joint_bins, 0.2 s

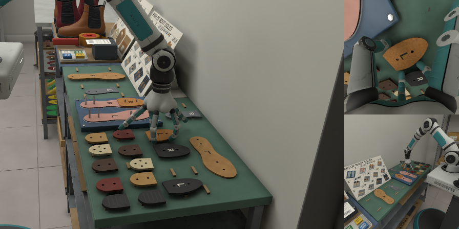R joints 7 43 99 0 38 70, 606 -68 21, 0 0 -100, 23 -97 0, 83, tips 0 -50 147, 113 -37 129, 29 39 147, -29 40 147, -113 -36 129. Torso joints 719. Base. Camera 393 -1233 641, 19 89 -42, 98 -18 8

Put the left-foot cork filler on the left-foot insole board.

128 128 128 128 128 128 102 128 138 128 130 127 126 123 121 128 133 121 128 129 128 128 128 128 128 128
